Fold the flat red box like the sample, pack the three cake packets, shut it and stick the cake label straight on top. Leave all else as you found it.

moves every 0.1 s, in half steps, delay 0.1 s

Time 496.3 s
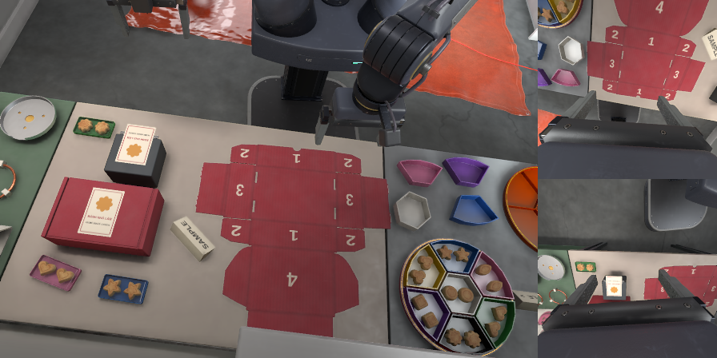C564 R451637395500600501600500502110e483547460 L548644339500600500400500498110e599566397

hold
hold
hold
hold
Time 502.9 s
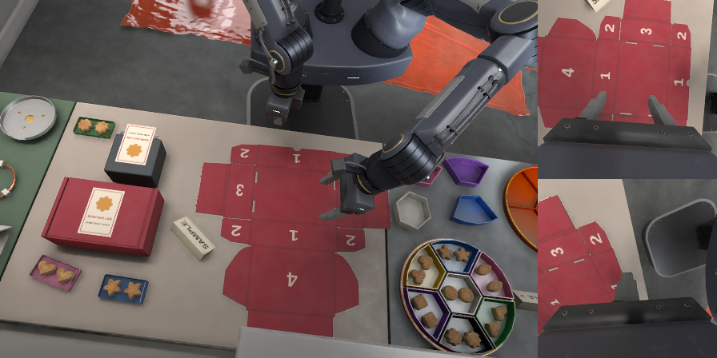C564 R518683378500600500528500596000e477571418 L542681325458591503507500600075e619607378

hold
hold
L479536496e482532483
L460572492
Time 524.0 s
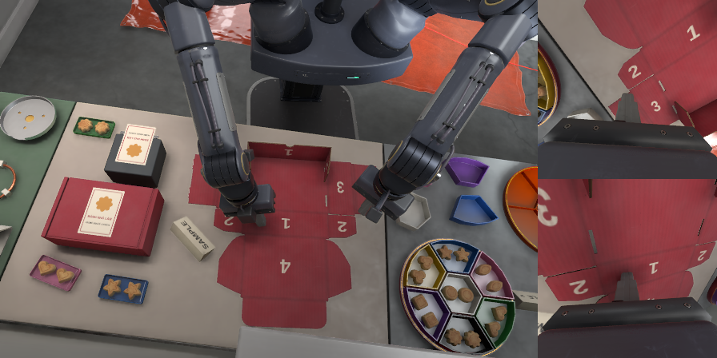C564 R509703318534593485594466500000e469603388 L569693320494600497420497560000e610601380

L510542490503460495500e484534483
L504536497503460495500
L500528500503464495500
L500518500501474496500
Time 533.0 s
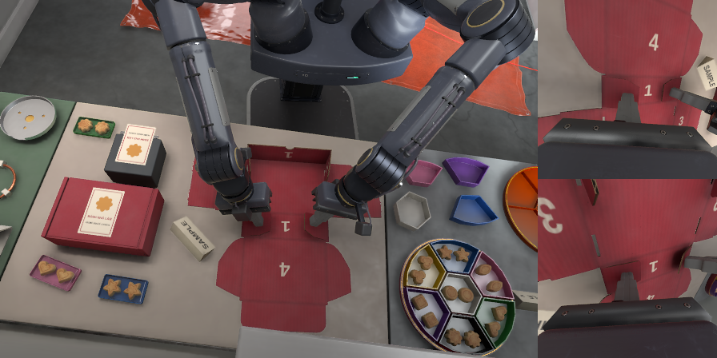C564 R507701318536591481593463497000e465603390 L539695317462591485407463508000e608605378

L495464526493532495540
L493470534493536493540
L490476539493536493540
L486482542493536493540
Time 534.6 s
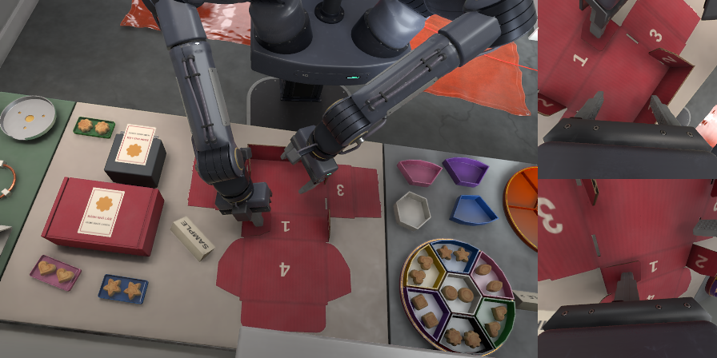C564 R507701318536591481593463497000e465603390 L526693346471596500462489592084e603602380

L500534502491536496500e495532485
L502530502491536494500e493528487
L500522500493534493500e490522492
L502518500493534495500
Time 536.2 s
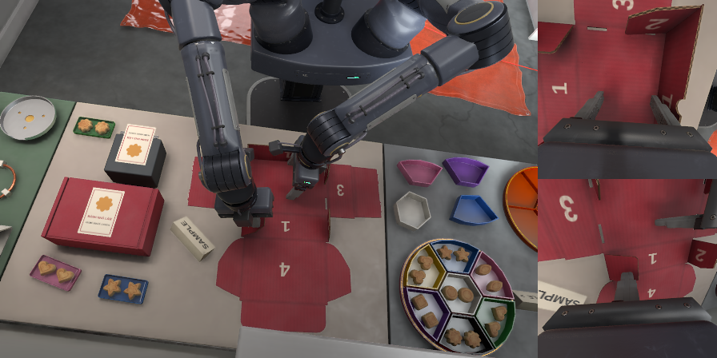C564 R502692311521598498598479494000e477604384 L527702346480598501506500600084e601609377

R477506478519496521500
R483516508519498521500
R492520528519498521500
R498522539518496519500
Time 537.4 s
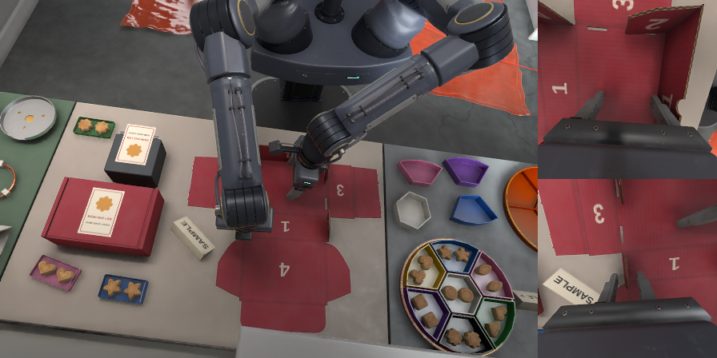C564 R498697314501599517600500495033e487611377 L527702346480598501506500600084e601609377

hold
R502500502500500500497
hold
R500498500500500500497
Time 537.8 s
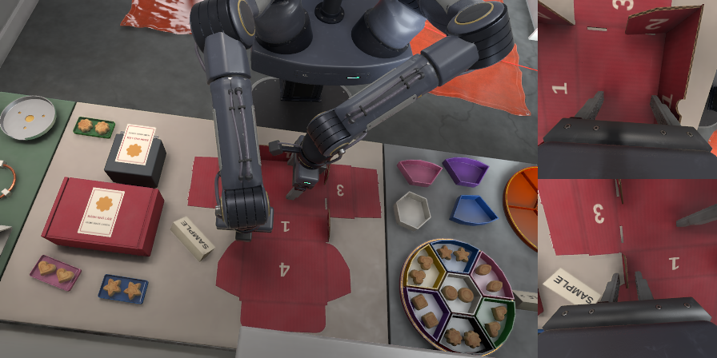C564 R499697314501598517600500495027e487611377 L527702346480598501506500600084e601609377

Re494506499
R500500502500500500497
R498500502
R500500500500500500497
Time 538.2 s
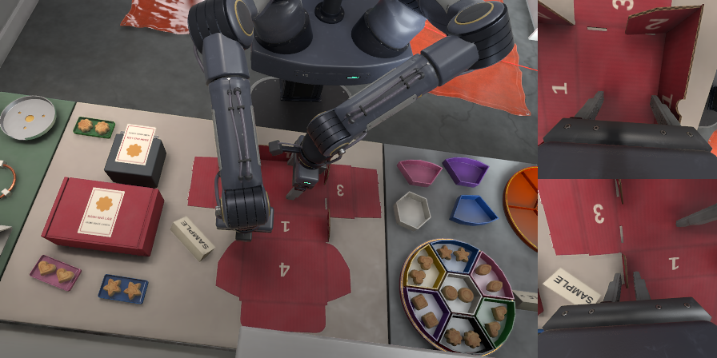C564 R499697314501598517600500496021e486612377 L527702346480598501506500600084e601609377

R500498500
R500500502500500500497
hold
R500498500500500500497
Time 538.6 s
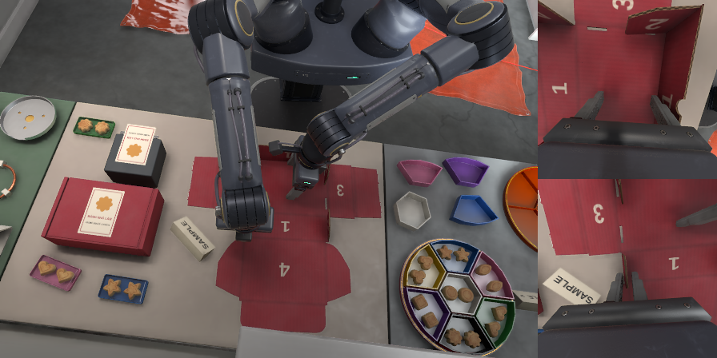C564 R499697314501598517600500495015e486612377 L527702346480598501506500600084e600609377

R500498500
R500500502500500500497
R500500502
R500500502500500500497
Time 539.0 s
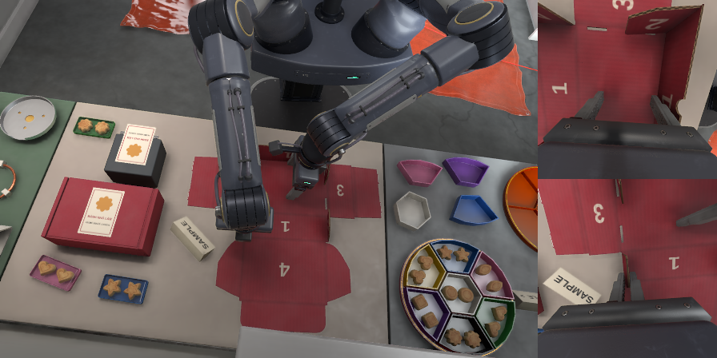C564 R498697314500598517600501495005e486612377 L527702346480598501506500600084e600609377

hold
R509498504498498498500
R507490515491498498497
R506482527485500497500
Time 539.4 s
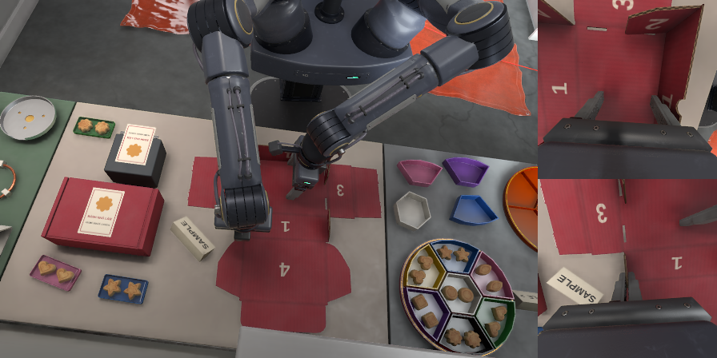C564 R497696315499599511600502496002e485609378 L527702346480598501507500600084e600609377

R508476539485500497500
R512474547487498497500
R513478554489498496500
R515486554491496496506
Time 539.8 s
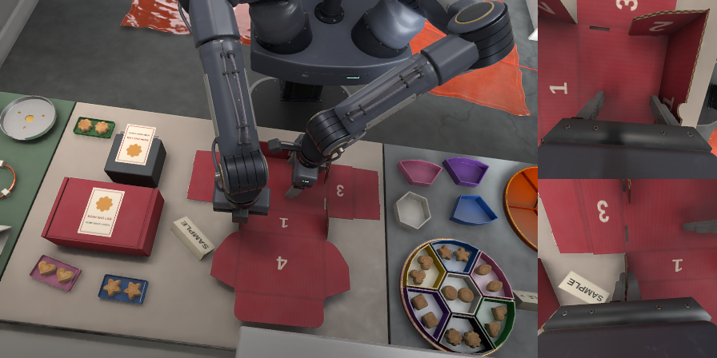C564 R496693322498600494600502493003e480594389 L527702347480598502509500600082e601609377

R516494556493494495500
R516498556493494497506
R515506554491494498500
R512516551489494498506
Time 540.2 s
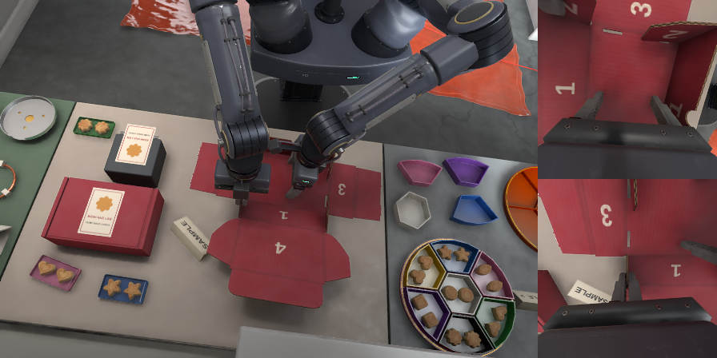C564 R496692329498598483600501494004e478585397 L527702347480598502508500600083e600609377

R513530552491496498500
R511542551496496499506
R510554537502496500500
R506556519
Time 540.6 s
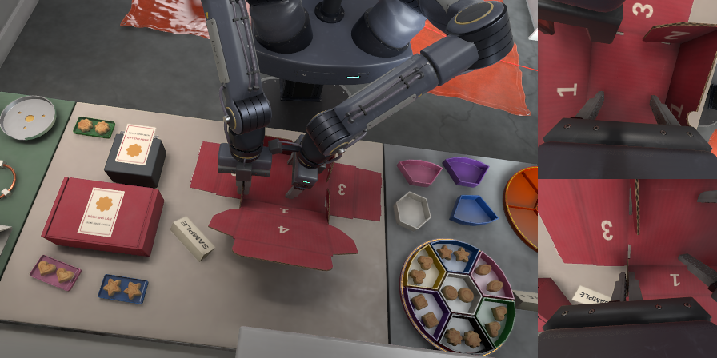C564 R497695336498596473600501494005e480581401 L527702347480598502508500600083e600610377

R506546509
R505534505506496499500
hold
hold
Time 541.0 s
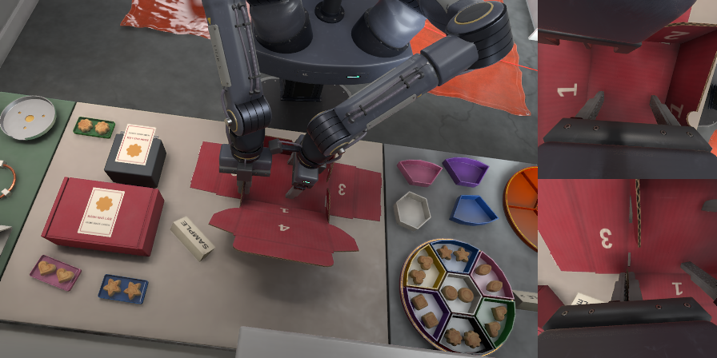C564 R497698336498597474600501494005e480582399 L527702347480598502508500600083e600610377

R503524504
R503524504504498499505
hold
R503524504
R503530504
R503536504
R503544504504496499500
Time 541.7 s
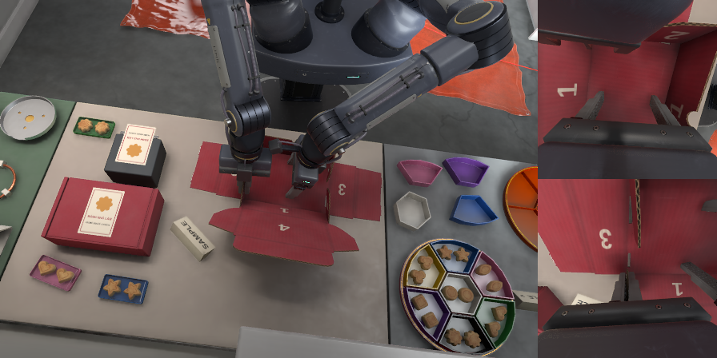C564 R497698336498597474600500494004e481582399 L527702347480598502508500600083e600610377

R504548501
R504548501
R504548501
R502544500510496500500
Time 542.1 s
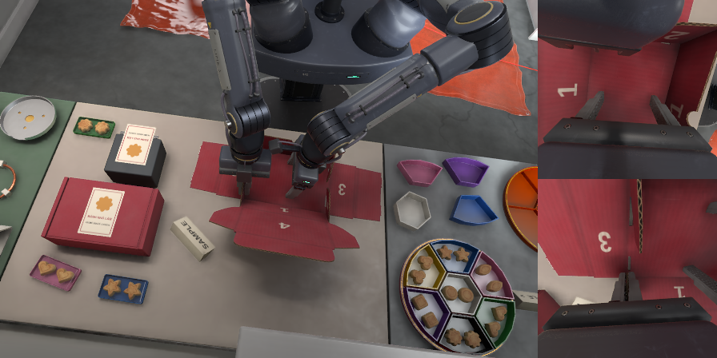C564 R497701337498597474600500494004e481584397 L527702347480598502508500600083e600610377

R502536498516496501500
R502534498524496499500
R502534498530498498500
R502534498522498499505
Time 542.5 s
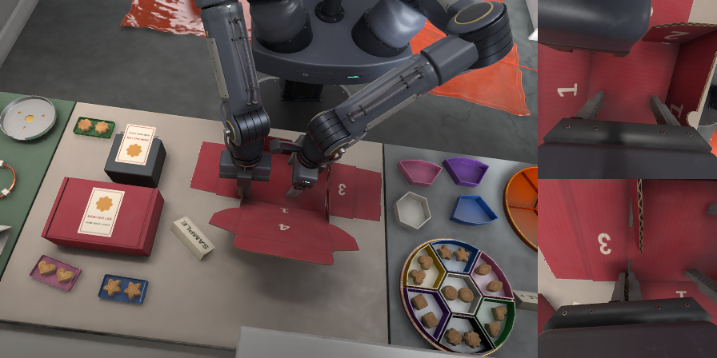C564 R498702337499599486600500494005e478588394 L527702347480598502508500600083e601610377

hold
hold
hold
hold
hold
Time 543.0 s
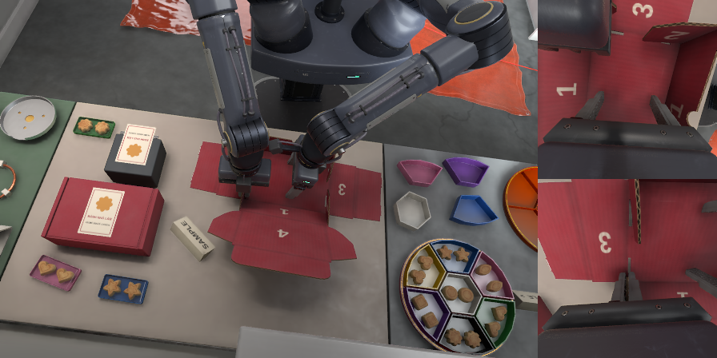C564 R498702337499600492600500494004e478590393 L527702347480598502508500600083e601610377

R502524502502496500490 L500512498
R502518502 L500504498
R502510502 L500498498
R502504502 L500492498
L500490500
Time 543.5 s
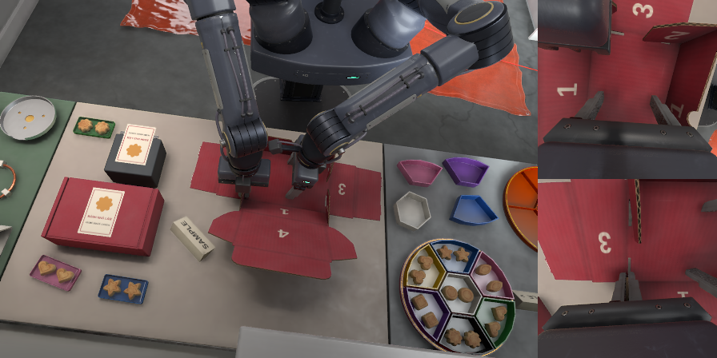C564 R498702336501600492600499494002e477590394 L527702346480598502508500600084e601609377

R502504502
R501504496500498502500 L500498510500498502500
R500504490e496514489 L501502516500496502500
R499504486 L502502518500496500500
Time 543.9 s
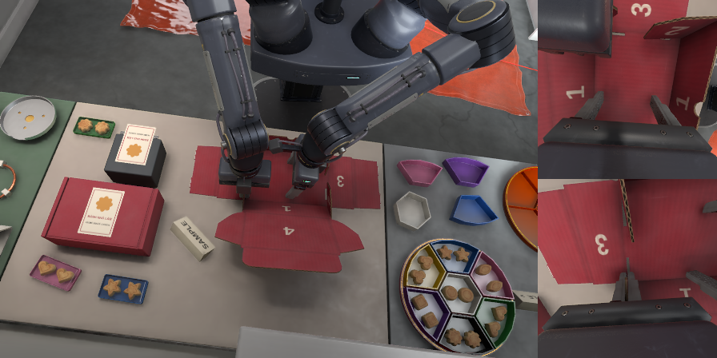C564 R498702335500600494600500496002e477590393 L526701348479598501506500600084e601608377

R499504484 L499502516500496500500
L500508510
R501504496 L501514504
L500518502
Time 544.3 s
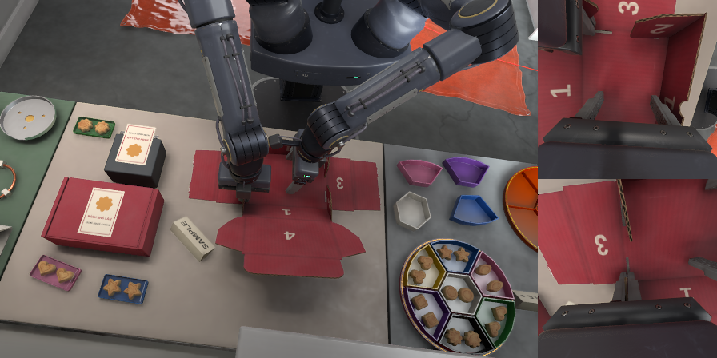C564 R498702334500600494600500496002e477592392 L526702350479598501504500600084e601607378

L500522502
L500530502
R500504498498500500532 L500536502
hold
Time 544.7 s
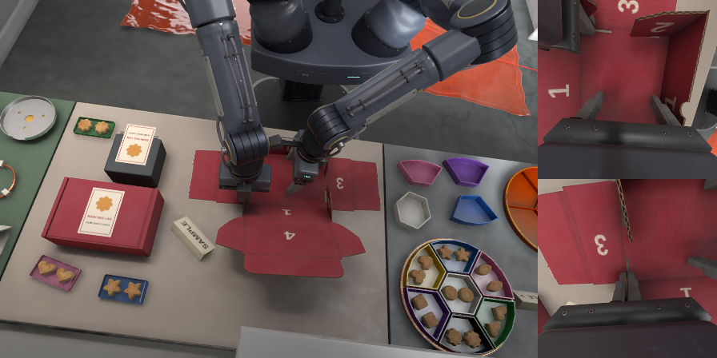C564 R498702334499600493600501495002e477592392 L526702350479598501504500600084e601607378

hold
hold
hold
hold
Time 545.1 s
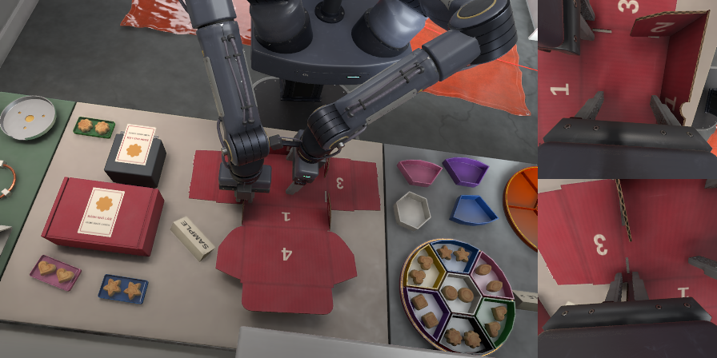C564 R497703333499600493600501495034e477592391 L526702350479598501504500600084e601607378

R502500500
hold
R502496500
R502480500504500499500
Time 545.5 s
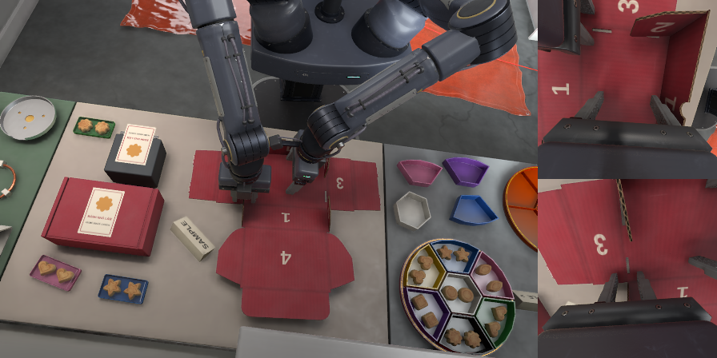C564 R498703333499600493600501495034e477592392 L526702350479598501504500600084e601607378

R499462496508500498503
R499458484510500500503
R500464471512500500503
R501474465512500500503
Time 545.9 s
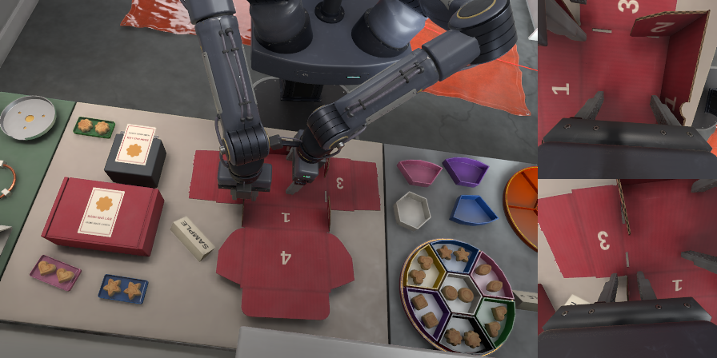C564 R498696331500600499600500495037e478592391 L526702350479598501504500600084e601607378

R501482467510500500500
R501490477
hold
hold
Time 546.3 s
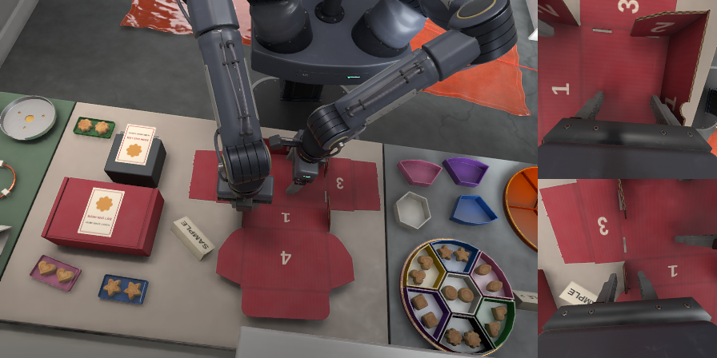C564 R498692325500600505600500495037e479595388 L526702350479598501504500600084e601607378

hold
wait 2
R498502498
hold
hold
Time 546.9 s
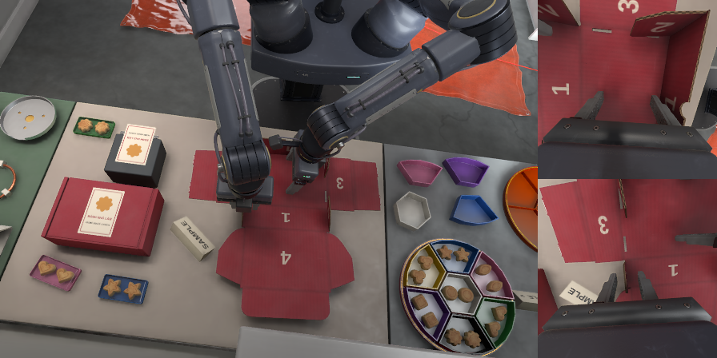C564 R498693325500600505600500495037e479596388 L526702350479598501504500600084e601607378

hold
R498504492504500499500
R497508486510500498500
R499510484512500500500
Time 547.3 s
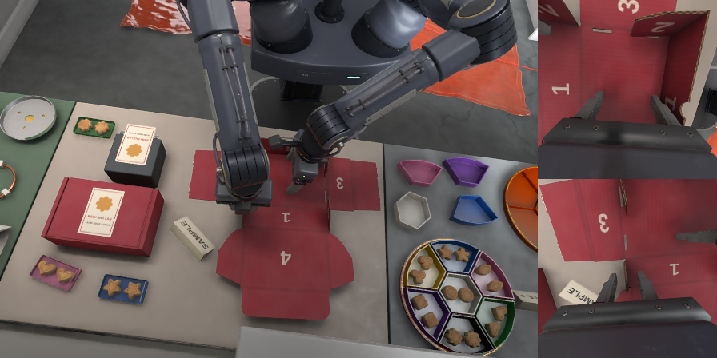C564 R497693323500600508600500495037e480599386 L526702350479598501504500600084e601607378

R499510484510498500500
hold
R500502498
hold
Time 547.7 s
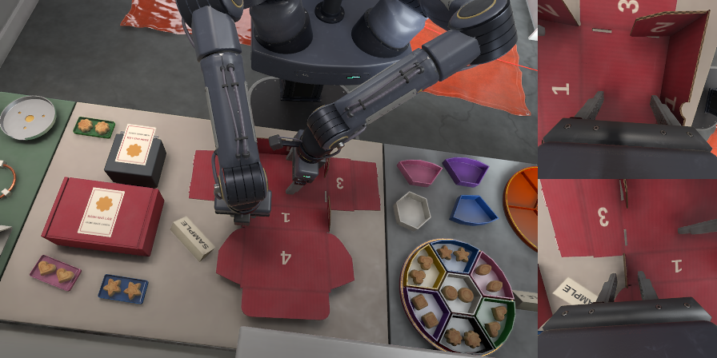C564 R497695321500599513600500496037e481603382 L526702350479598501504500600084e601607378

R500500500500500500497
hold
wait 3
R498500500500500500497
hold
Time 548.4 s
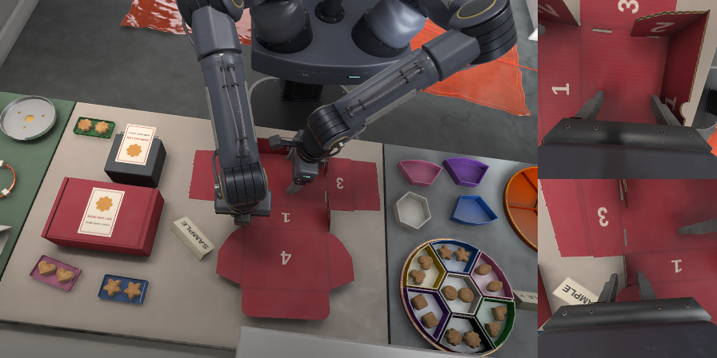C564 R497695321500599513600500496031e482603382 L526702350479598501504500600084e601607378

R500500500500502500497
hold
R500500502500500500497
hold
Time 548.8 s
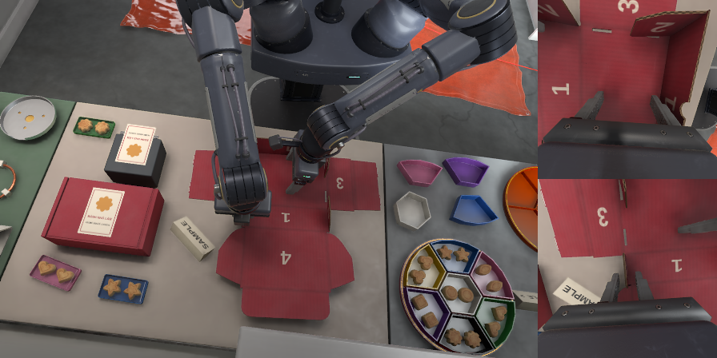C564 R497695321500599513600500496025e482603382 L526702350479598501504500600084e601607378

R498498500500500500497
hold
R500500500500500500497
hold
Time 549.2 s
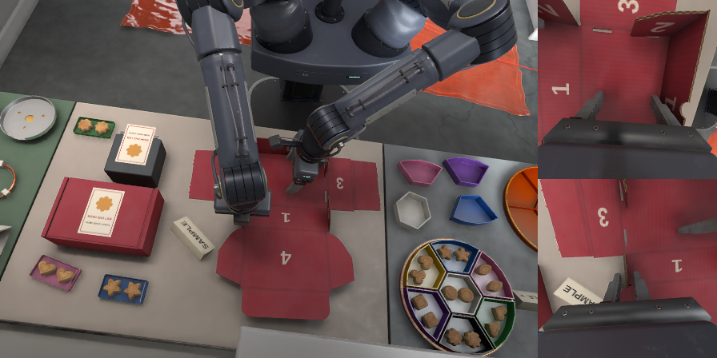C564 R497695321500599513600500496019e482603382 L526702350479598501504500600084e601607378

R500500500500500500497
hold
R500500500500500500497
hold
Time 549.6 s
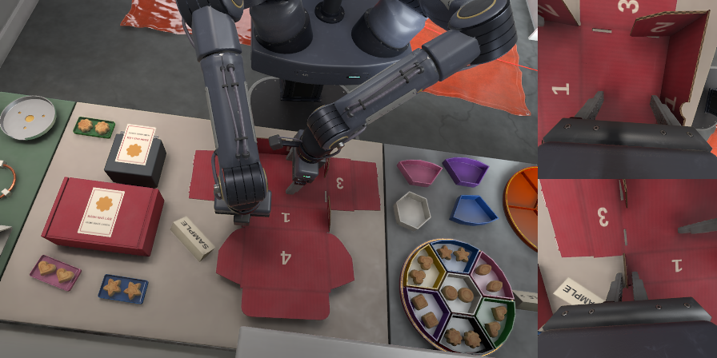C564 R497695321500599513600500496013e482603382 L526702350479598501504500600084e601607378

R500500502500500500497
hold
R500498500500500500497
hold
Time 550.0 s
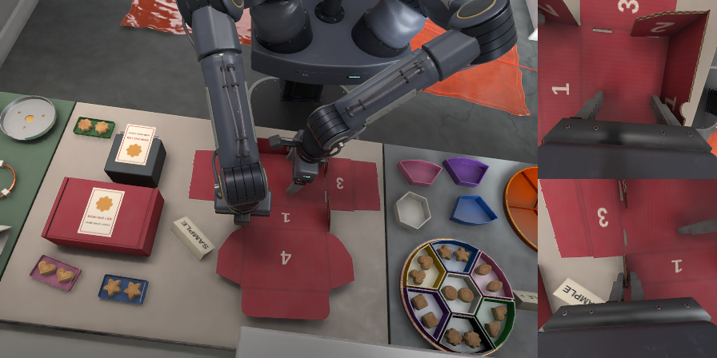C564 R497695321500599513600500496004e482603382 L526702350479598501504500600084e601607378

R500500500500500500497
R499498506498500500500
R501492516492500500500
R501488526488500500500
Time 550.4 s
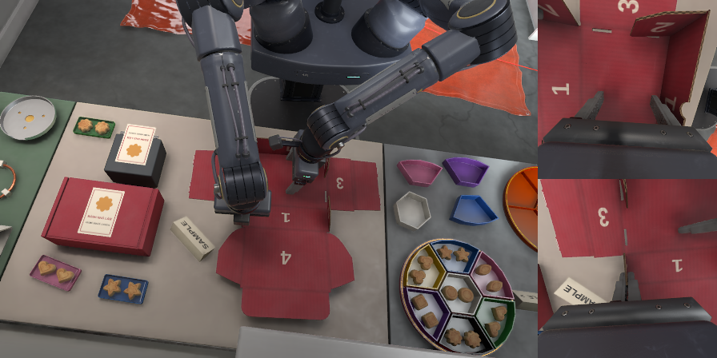C564 R497695321500599510600501496002e481600384 L526702350479598501504500600084e601607378

R501486535490500500500 L500536502500500500500
R504486538494498499506
R507488542498498498500
R509490543500498498506
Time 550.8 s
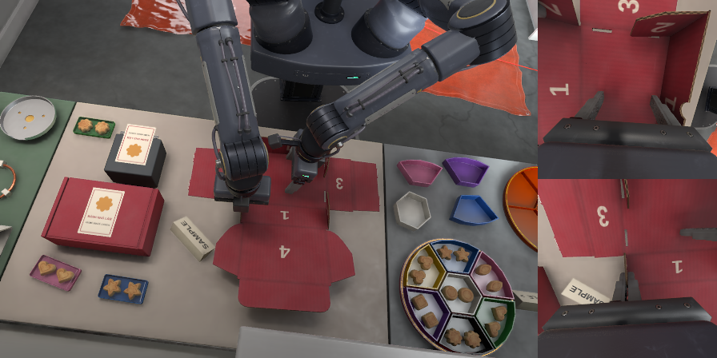C564 R496693325499600496600501495003e478591392 L526702350479598502506500600084e601607378

R510494547502496498500
R509500543500496498506
R508508539496496499500
R507510535498496498500
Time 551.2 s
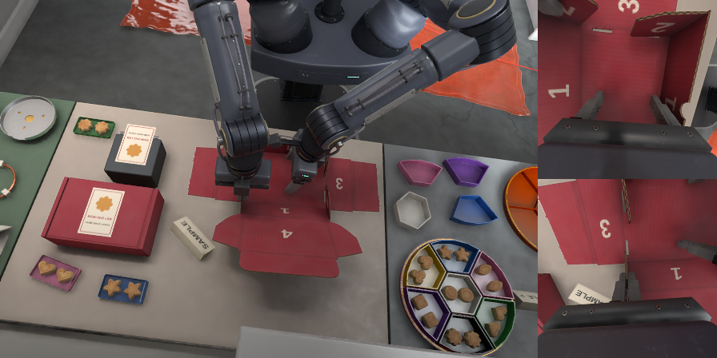C564 R497691332499599487600501495003e477585398 L526702350479598501507500600084e601607377

R507510525502498500500
hold
hold
hold
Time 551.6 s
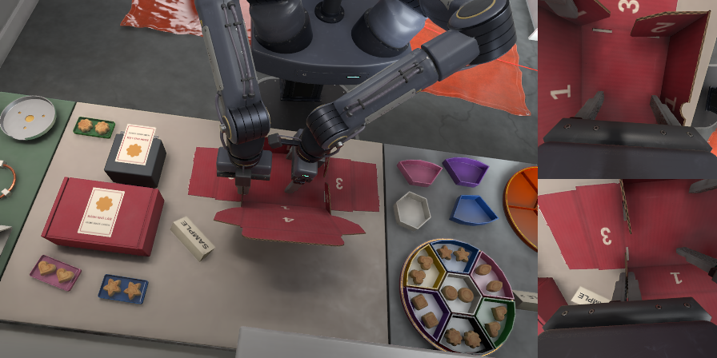C564 R497692334499599486600501495003e477584399 L526702350479598501507500600084e601607378

R504512522502502500500
R503516534498504498500
R502520540496502499500
R501524536496500501500
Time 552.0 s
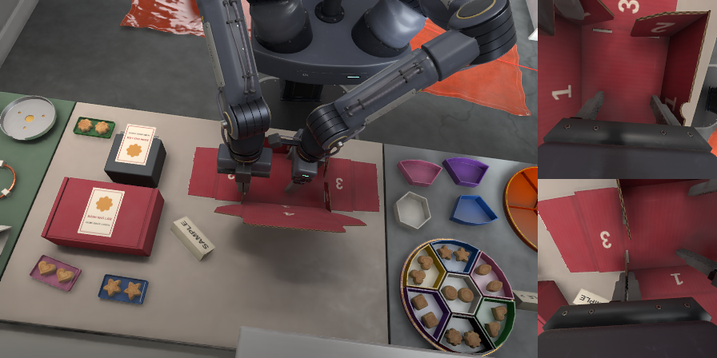C564 R497692337499598481600500493003e478581402 L526702350479598501507500600084e601607377

R503528536496500501500
R503532532496500501500
R502536522498500500500e504508489
R500538510e498518480
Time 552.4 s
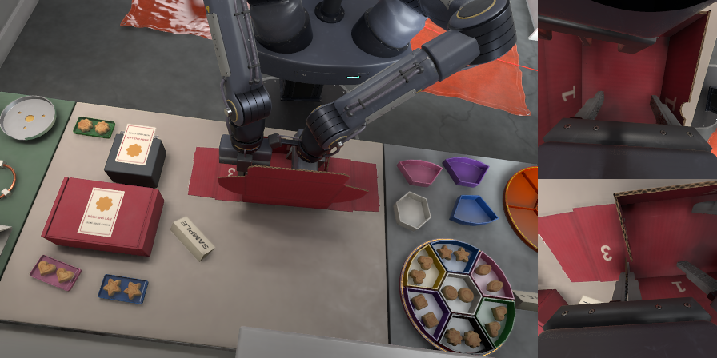C564 R498696342498596474600500492003e480579403 L526702350479598501507500600084e601608377

R500532502e500518482
Re503516483
hold
hold
